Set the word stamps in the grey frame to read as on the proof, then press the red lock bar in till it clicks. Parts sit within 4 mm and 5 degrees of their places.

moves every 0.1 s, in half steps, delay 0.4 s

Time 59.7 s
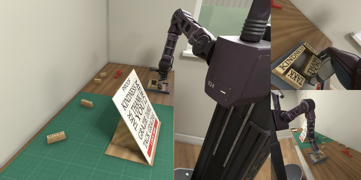C529 R547632518498600500521500598042t512502604i513575605m505537556r492535550l482534545e562526507

Rt500503500i500497500
Rt499500500i501500500
Rt499498500i500502500
Rt499496500i500503500
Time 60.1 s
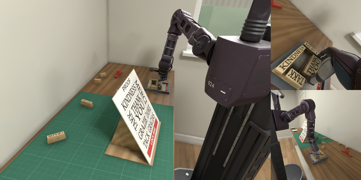C529 R547633518498600500521500598042t513502605i513575605m505537556r492535550l482534545e562527507

hold
Rt500499500i500503500m500500501r500500501l500500501
Rt500501500m500499504r500500502
Rl500500502
R500494497m500500504l500500502
R500488497m500500503r500500502
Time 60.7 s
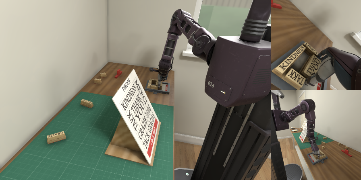C529 R547633518498600500521500598047t512498605i513578605m505537556r492535550l482534545e562527507

R500480497l500500501
R501472494l500500501
R506472482r500500502l500500501
R514484463
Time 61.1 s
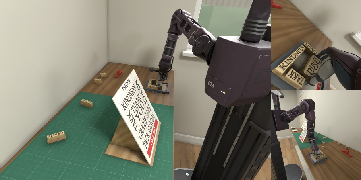C529 R547632518498600500521500598047t512499605i513580605m505537560r492535552l482534547e562526507

R521496450r500499502l501499502
R523502443
R519512454
R512528473
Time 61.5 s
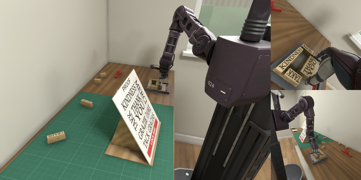C529 R548627516498600500521500598046t512499605i513580605m505537562r492534554l482534549e564522506

R501534492
R492528499
R484514503
R477506500
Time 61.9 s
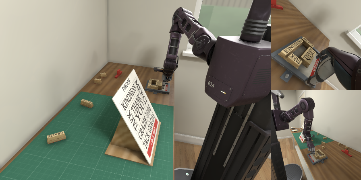C529 R552629507498600500521500598046t512499605i513580605m505537562r492534556l483533550e563524507

R473500504
R471500503
R474500503
R478500502
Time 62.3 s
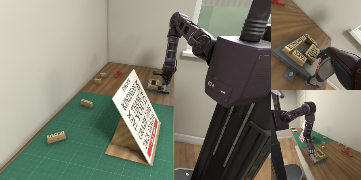C529 R550634507498600500521500598046t512499605i513580605m505537562r492534556l483533550e560530508

R486498501
Ri499500500
hold
hold
